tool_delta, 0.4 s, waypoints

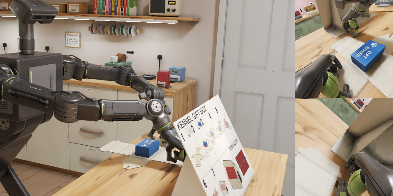R 136 520 1266, 2 100 -1, 91 -3 -40, 16, tips 17 25 107, 17 68 108, 6 44 75, -10 40 66, -21 39 60. L 60 520 1491, -27 93 -26, -72 -2 69, 29, tips 16 -17 107, 16 -77 108, 6 -44 74, -10 -40 66, -21 -39 59. Base. Camera 529, 1 22 98, 100 -3 0

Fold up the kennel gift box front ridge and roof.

R500500500t500500500i500500500m500500500r500500500l500499499 L493500510500500500503t500502501i500498501m500500500r500500500l500500500 B500500500
